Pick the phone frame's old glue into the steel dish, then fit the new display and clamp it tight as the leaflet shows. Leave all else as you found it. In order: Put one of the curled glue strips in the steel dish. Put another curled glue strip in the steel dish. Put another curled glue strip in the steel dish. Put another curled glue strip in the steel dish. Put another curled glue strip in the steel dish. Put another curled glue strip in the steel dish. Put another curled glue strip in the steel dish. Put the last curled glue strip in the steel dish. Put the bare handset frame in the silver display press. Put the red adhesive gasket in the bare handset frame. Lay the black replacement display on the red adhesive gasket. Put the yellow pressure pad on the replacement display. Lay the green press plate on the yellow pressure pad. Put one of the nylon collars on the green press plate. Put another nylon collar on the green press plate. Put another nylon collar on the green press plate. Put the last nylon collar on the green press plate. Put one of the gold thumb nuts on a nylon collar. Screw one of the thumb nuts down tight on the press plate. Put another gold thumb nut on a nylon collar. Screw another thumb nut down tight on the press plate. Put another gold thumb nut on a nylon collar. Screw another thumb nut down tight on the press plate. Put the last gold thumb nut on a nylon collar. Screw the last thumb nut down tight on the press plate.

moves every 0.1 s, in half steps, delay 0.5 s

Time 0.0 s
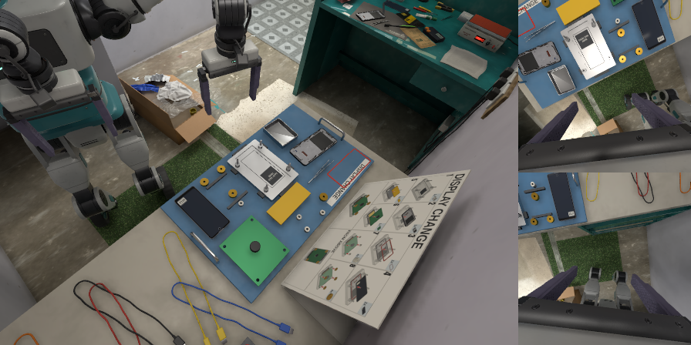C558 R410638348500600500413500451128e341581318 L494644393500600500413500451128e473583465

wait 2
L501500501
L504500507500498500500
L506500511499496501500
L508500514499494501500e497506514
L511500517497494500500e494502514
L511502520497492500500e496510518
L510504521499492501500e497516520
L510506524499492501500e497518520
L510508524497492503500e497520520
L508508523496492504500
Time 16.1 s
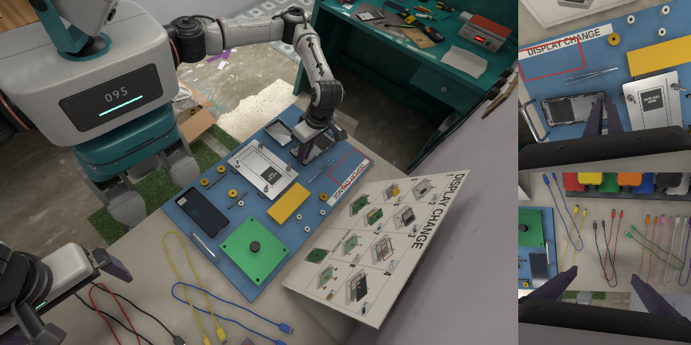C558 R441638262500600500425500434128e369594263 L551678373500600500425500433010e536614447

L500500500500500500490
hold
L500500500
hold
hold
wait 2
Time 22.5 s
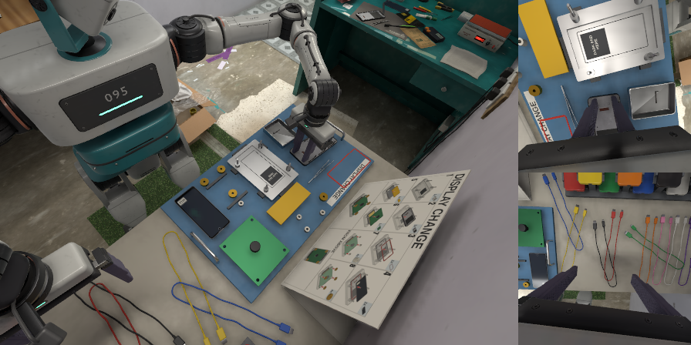C558 R441638262500600500425500434128e370594263 L551681378500600500433500575033e534614451

L496500496
hold
L499500499
hold
hold
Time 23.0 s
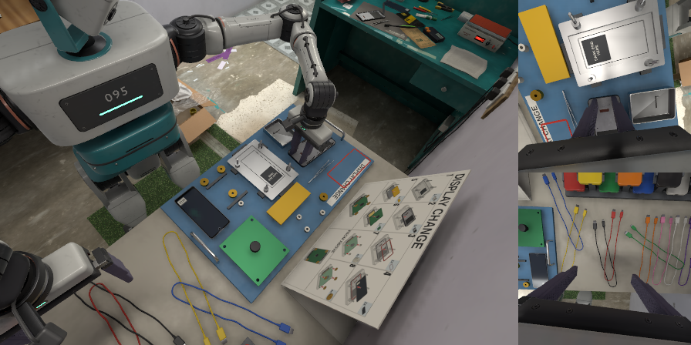C558 R441638262500600500425500434128e370594263 L548681376500600500433500575033e535614450

L503486500
L506472500500500500477
L520472500
L534480500
L545490501
L550498499
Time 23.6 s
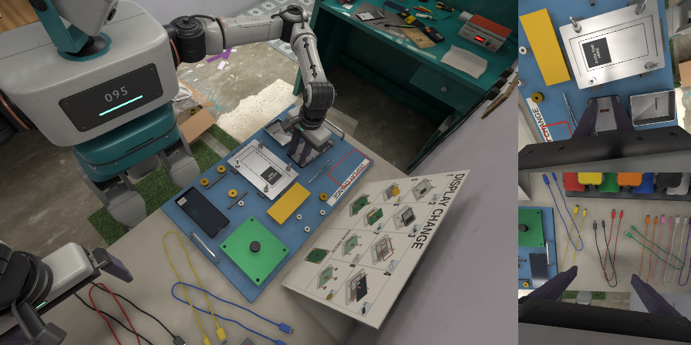C558 R441638262500600500425500434128e369594263 L548681375500600500434500575033e535614449

L538506499
L524512499
L513510502
hold
hold
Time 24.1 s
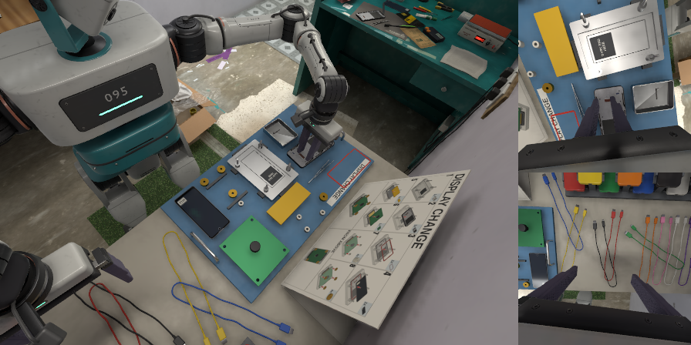C558 R441638262500600500425500434128e369594263 L555676375499600500434499575016e536613448

hold
L499506499499500499500
L499514499
L499514499
L500510500
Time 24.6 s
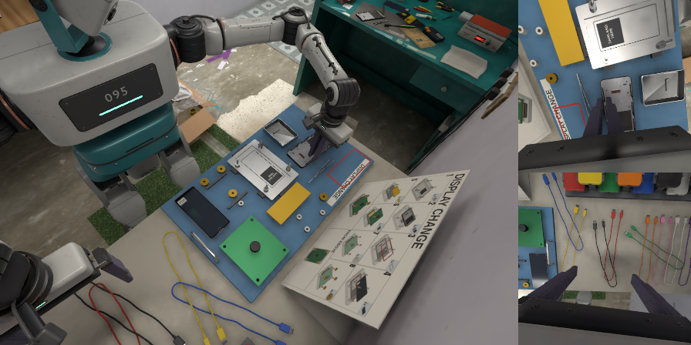C558 R441638262500600500425500434128e369594263 L561677375500600501434499575009e536614446

hold
hold
L500500500500500500491
hold
hold
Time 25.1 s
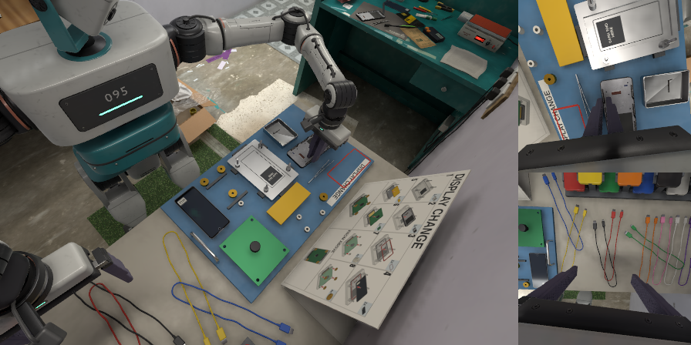C558 R441638262500600500425500434128e369594263 L560680375500600500434500575009e536614446

hold
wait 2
L499484501
L493472507
L480472525
L464480546500498500500
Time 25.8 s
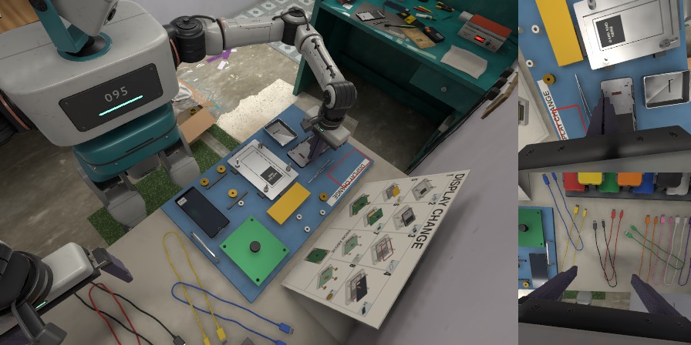C558 R441638262500600500425500434128e369594263 L560680375500600500434500575002e536614446

L447490566
L434498578
L434502581
L440504573
L454512553
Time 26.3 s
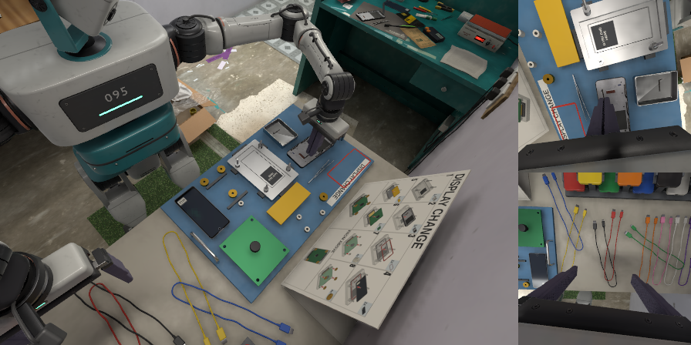C558 R441638262500600500425500434128e369594263 L557675379501600500433501575002e535614449

L473522532e473504532
L488528517e489504514
L497526506501498501510e497502506
L500514500500498500508e501500501
Le500500500
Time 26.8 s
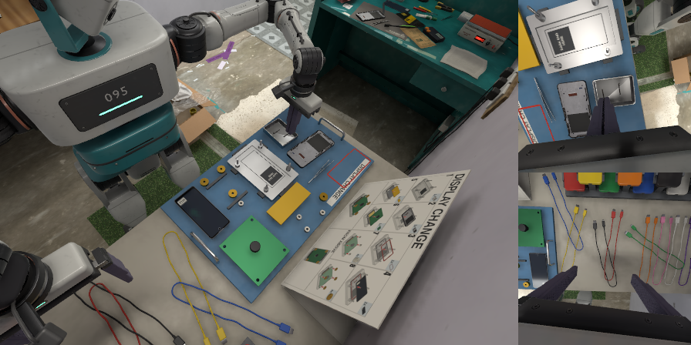C558 R441638262500600500425500434128e370594263 L541675399501600499433501574002e521613470

hold
L500500500
hold
hold
hold
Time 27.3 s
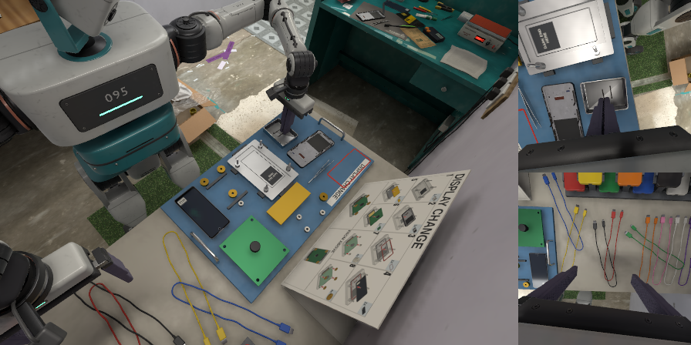C558 R441638262500600500425500434128e370594263 L539680402500600500432500574002e517613474

L501486499
L506472494
L512474483
L520484472500502500500
L530492459
L536498451
L533500454
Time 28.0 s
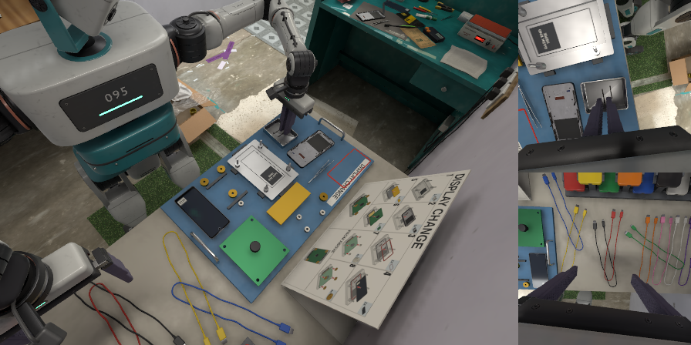C558 R441638262500600500425500434128e369594263 L539679402500600500432500574010e517613474

L527502465
L516510479
L506514492
L501510499
hold
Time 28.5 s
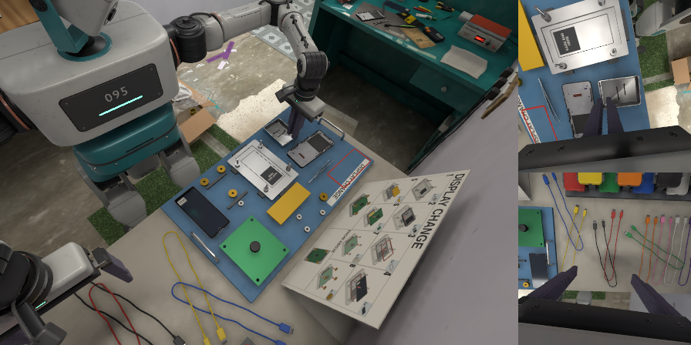C558 R441638262500600500425500434128e369594263 L545675393500600500433500574010e525613466

hold
hold
L501508501500502500500
L503514500
L503512500
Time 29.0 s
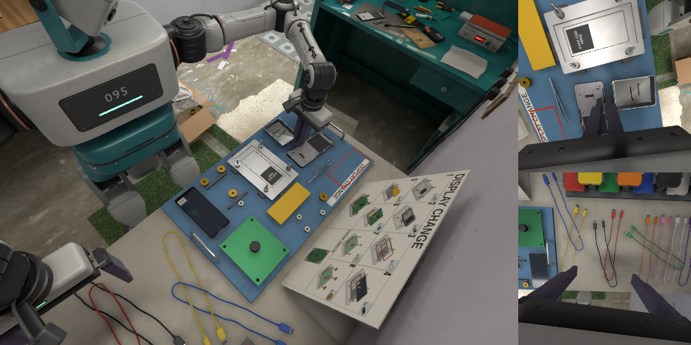C558 R441638262500600500425500434128e369594263 L549677388500600500433500574010e529613460

L500508500
hold
L500502500
L500502500500500500490
hold
